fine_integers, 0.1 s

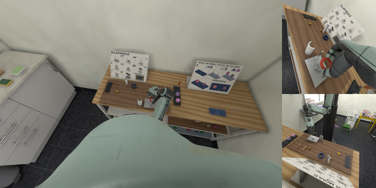R 518 -196 136, -1 -1 -100, 96 29 -1, 47, tips 19 19 149, 31 85 150, 8 85 150, -13 50 71. Camera 97 -13 943, 51 -10 -86, -19 -98 0
51806,-19598,13638,-18639,-25236,235,4730,1942,1876,14878,3112,8526,14989,825,8505,14987,-1337,4955,7124

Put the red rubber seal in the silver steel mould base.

51805,-19507,12265,-18661,-25260,228,3264,2001,2650,14808,3070,8266,14929,819,8256,14895,-1335,4906,7179
